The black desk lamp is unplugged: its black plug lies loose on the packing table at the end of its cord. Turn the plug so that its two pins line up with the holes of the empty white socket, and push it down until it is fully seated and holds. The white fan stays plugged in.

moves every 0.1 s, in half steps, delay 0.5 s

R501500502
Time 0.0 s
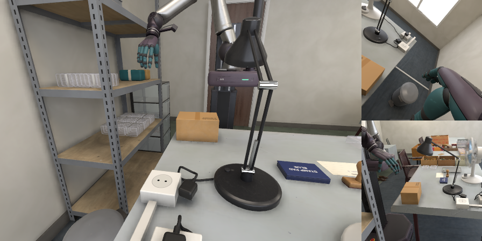C518 R469497446500600500482500402096t515488623i521606624m504606625r487607622l472604602e540395494

hold
Ri501500500r500489501l500498501
Ri502500500m501500500r500458494l502476507
R502498499m502500500r502437467l506446496
Rm502500500r503449447l507439468
Ri501500500r502476456l505461455
Rr501496479l501489465
Rl500501483
Rt500501500i500499500m500499500r500501495
R505504490501496502500t500512501i500485501m500488500l501500497
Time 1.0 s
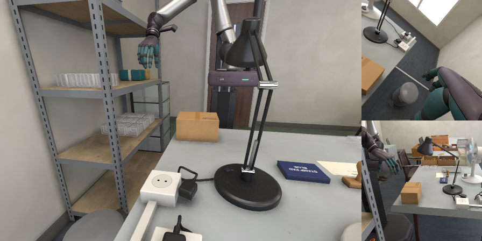C518 R469497446500600500482500402096t515488623i523605624m505606625r488563614l474578609e540395494

R511512472500492504500i500485501
R522526444500484507500t500514501i500487500m500488500
R531538417499478510500t500512500i500489500m500488500
R541548395500472512500t500512500i500495500m500488500
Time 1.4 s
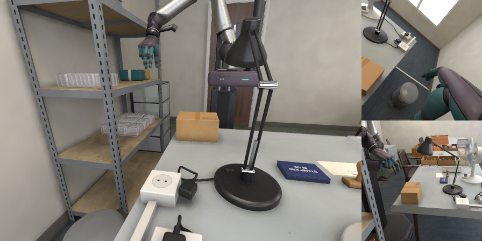C518 R469497446500600500482500402096t515488623i524605624m506606625r490539570l478539563e540395494

R545552380501468513500t500506500i500495500m500494500
R547554374502466515500t500504500i500497500m500495500
R548556373501464516500t500506500i500496500l500500499
R548556373501464516500t501522497i499489499m500490498r500500497l500500497
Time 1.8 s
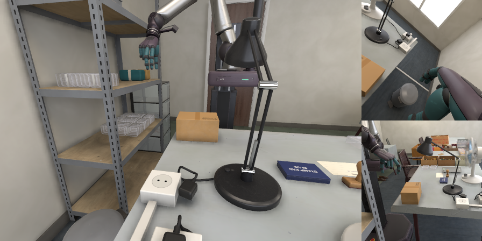C518 R470498442498600500486500401077t515500624i524590625m506594625r490540566l479539560e539396493

R547556374501464516500t500508499i500495499m500495499r500500499l500500499
R548556373501464516500t500495500i500502500m500501500r500500501l500500501
R547556374501466516500
R549556375501466516500
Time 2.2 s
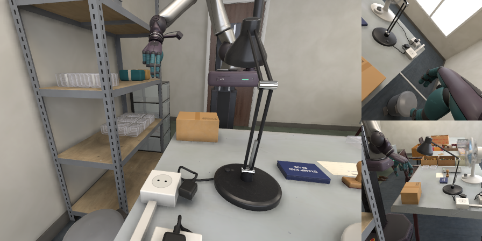C518 R477507424491600500502501400058t515510624i524583625m506584625r490540566l479539560e533398489

R549556375499464517500
R549556375499464517500
R547556374500464514500
R548556376500466514500
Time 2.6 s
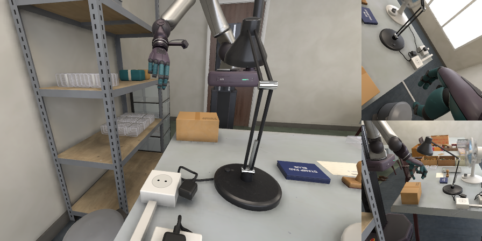C518 R484516403483599499522503403041t515521623i523577625m506578624r490540565l479539559e525404480

R548556376501466516500
R548556376501466516500
R548556376501464516500
R548556376501464516500e526580394
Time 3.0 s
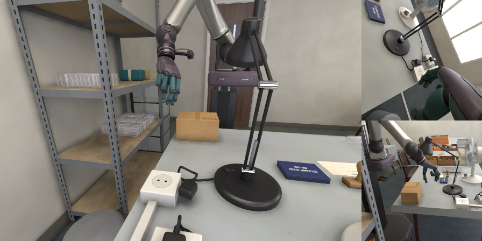C518 R491525383475597495541506409052t515513624i523581625m506581625r490540566l479539560e519412466

R548556376501464516500e533586397
R545552383500466514500e535588405
R541548395498470513500
R533538416499476510500
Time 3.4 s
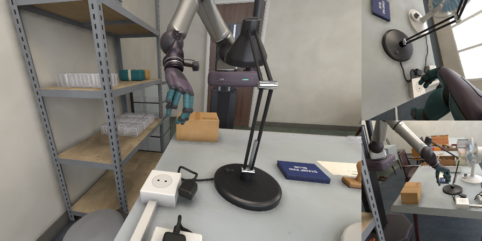C518 R498535362468594490557511419053t515513624i523581625m506581625r490540566l479539560e518422449

R524526440498482508500
R514516465
R507506484499494503500
hold
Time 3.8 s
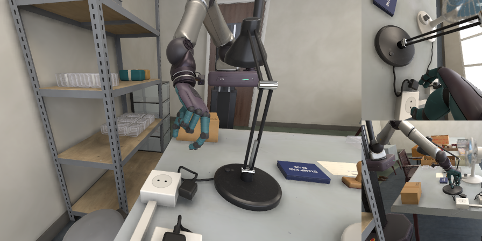C518 R505544341463592484571517432053t515513624i523581625m506581625r490540566l479539560e523436432

hold
hold
hold
hold
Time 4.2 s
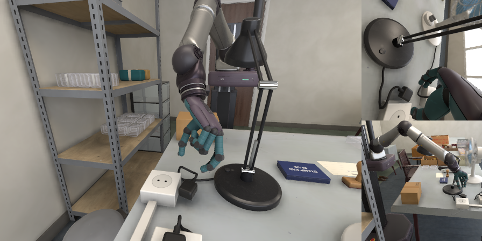C518 R510549330461590479577520440053t515513624i523581625m506581625r490540566l479539560e526446424

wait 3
R497508502496500498500
R493522500494502494500
R488544496492502491500
R487560494491500489500
R490564495
R493558497494500494500t500506500i500494500m500494500
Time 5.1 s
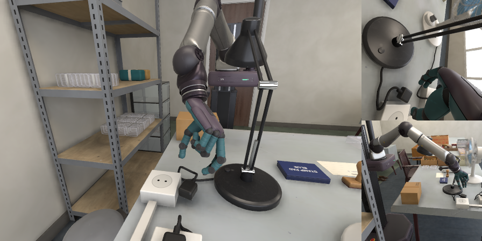C518 R510549329461589479578521441053t515513624i523581625m506581625r490540566l479539560e527447423

R498542501t500513500i500488500m500488500
R501528502i500488500m500488500
Rt500511500i500488500m500488500
R503508501t501500500i500501500m500501500
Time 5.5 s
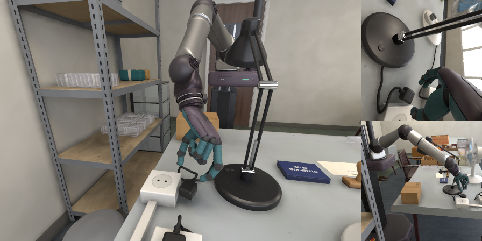C518 R509555328464590476578515440053t515513624i523581625m506581625r490540566l479539560e522452424

R503508501t502505499i500501500m500500499r500500498l500500498
R503510501t502507498i500501499r500500497
Rt503512498i500495499m500495499l501500497
Rt503512498i500494499m500494499r500500497
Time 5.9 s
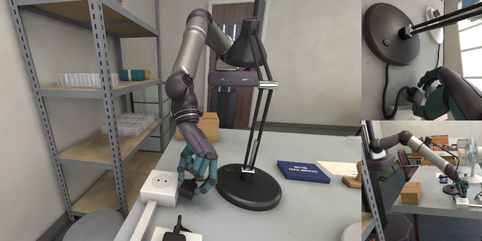C518 R508563327466591474579512440033t515522624i523571625m506571625r490540566l479539560e519460424

Rt503513498m500493499r500501498l500501498
Rt503515498i499494499r500501498l500501498
Rt504516497m500494498r500501498
Rt504518497m500493498
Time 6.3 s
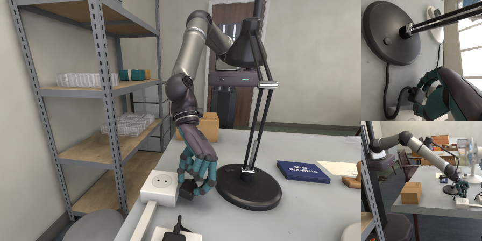C518 R508564327466590474579512439033t514522624i523570625m506571625r490540565l478539558e519461424

Rt504519496i499494499l500500499
hold
R504498502t505521495i499492498m500492497r500501499l500500499
R505486504
R502468503500496500500t505523494i499491497m499491497r500500498l500500499
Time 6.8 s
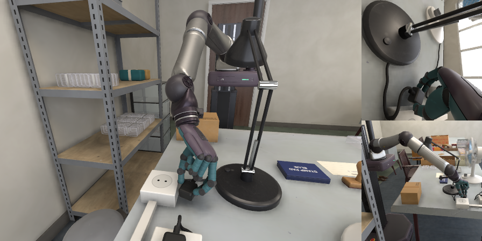C518 R508564327466590474579512439032t514522624i523568625m506569625r490541561l479540555e519461423

R498444504500494500500
R483430511498486501500t502522494i499489497r500500498l500501498
R465430519497476502500t499510498i500494499m500494499r500501498
R446446527495470503500t498503500i500496500m500495500
R435466528495466503500t497487504i501506502m501504502r500498508l501498507
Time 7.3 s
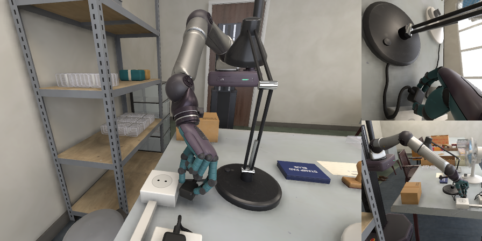C518 R508563327466590474579512440031t516523624i523569626m506569625r490542560l478540554e519460423

R451484523496474500500t498487505i501505503m501505503r500497506l501497505
R472494515i501505502r500499507l501499506
Rm500501501r500500502l500500502
Rt500499500r500500502
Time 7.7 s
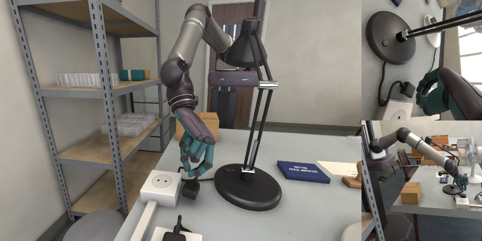C518 R505553328468590470584512447000t517543620i523558623m505560622r490542557l478541552e518454426

Rl500500501
Rt500498500i500501500m500501500
R509500499502502499500t500486500i500513500m500513500
R517504497502504496500t500486500i500514500m500514500
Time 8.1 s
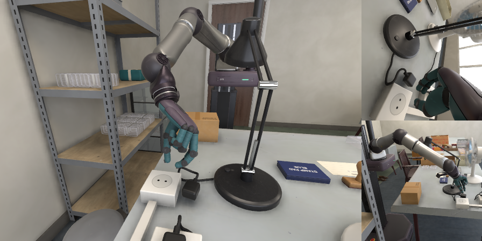C518 R498550331472589464590512458017t515531625i524563626m506564625r490540564l479539558e512456431

R531510490503506493500
R543518485504510491500t500495500
R549526484503510489500
R549532484504510491500
R541532486504508491500
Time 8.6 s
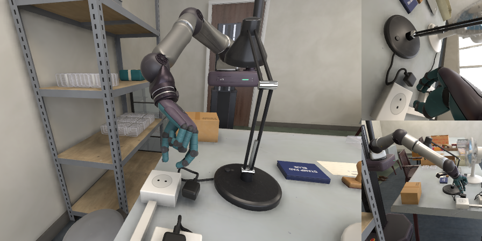C518 R498551331472589464590511458031t515524625i524570626m506570625r490540566l479539559e512456431

R531526490503506493500
R521518496
hold
hold
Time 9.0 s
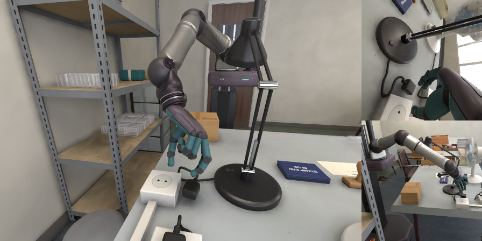C518 R504554329475591467588508454046t515516625i524577625m506577625r490540566l479539559e514458429

hold
hold
R502510499493504504500
R502522499488506507500
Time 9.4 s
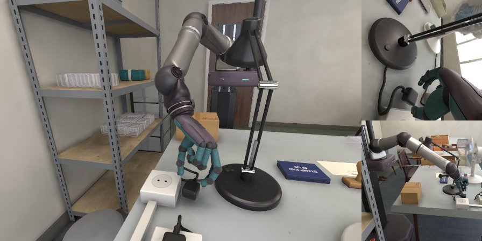C518 R509558327477593470587506451046t515516625i524577625m506577625r490540566l479539559e516461426

R503532501486506508500
R502532503490504506500
R504528502
R503522501496502500500
R503514501
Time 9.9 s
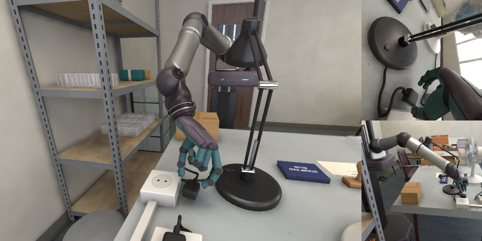C518 R510559327476592468587505450046t515516625i524577625m506577625r490540566l479539559e516461426

hold
R501502502500500500500
Rt500508500i500494500m500494500
R501498502t500514500i500488500m500488500
